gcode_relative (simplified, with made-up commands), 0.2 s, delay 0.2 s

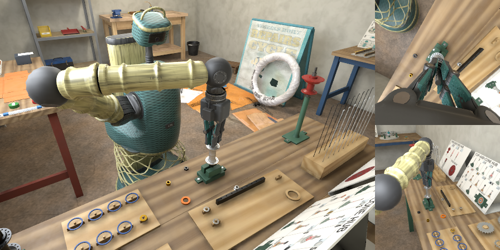R 657 -164 168, 1 1 -100, 98 18 2, 11. Base. Camera 1081 -671 622, -63 58 -52, 67 74 0

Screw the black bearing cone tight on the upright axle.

G91 G1 X-1.2 Y0.0 Z-0.3 A0.4 B-0.1 C-23.8 S0.0
